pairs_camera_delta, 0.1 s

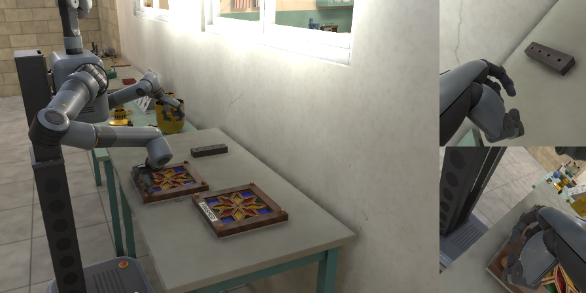R -275 164 1463, -2 91 40, -57 -35 75, 9, tips 18 29 105, 26 65 109, 6 44 75, -13 40 67. L -223 -124 1940, 2 93 37, -99 6 -9, 10, tips 18 -28 108, 26 -65 109, 6 -43 74, -13 -40 66. Base. Camera 1547, -2 -93 -37

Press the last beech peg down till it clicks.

R: position x=-1 y=-11 z=-4 rotation rx=+1.3 ry=-0.3 rz=+1.0 grip=+11 thumb thumb_x=-4 thumb_y=-10 thumb_z=+9 index index_x=+0 index_y=+0 index_z=+0 middle middle_x=+0 middle_y=+0 middle_z=+0 ring ring_x=+0 ring_y=+0 ring_z=+0 | L: position x=+2 y=+0 z=-1 rotation rx=+0.1 ry=+0.0 rz=+0.1 grip=+1 thumb thumb_x=+0 thumb_y=+0 thumb_z=+0 index index_x=-1 index_y=+0 index_z=+0 middle middle_x=+0 middle_y=+0 middle_z=+0 ring ring_x=+0 ring_y=+0 ring_z=+0 | base forward=+0 left=+0 turn_left=+0.0
